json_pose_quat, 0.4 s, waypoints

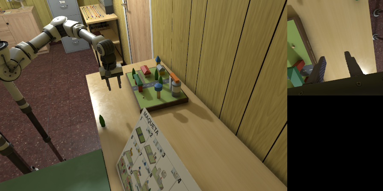R 720 -24 128, 1 0 -100, -99 -11 -1, 45. Base. Camera 783 -837 686, 8 78 -62, 98 -17 -8
{"arm": {"position": [0.720, -0.024, 0.128], "rotation": [0.001, -0.744, 0.669, -0.005], "gripper": 0.045}, "base": [0.000, 0.000, 0.000]}

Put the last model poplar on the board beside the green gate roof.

{"arm": {"position": [0.633, -0.170, 0.103], "rotation": [0.000, -0.741, 0.672, -0.002]}}
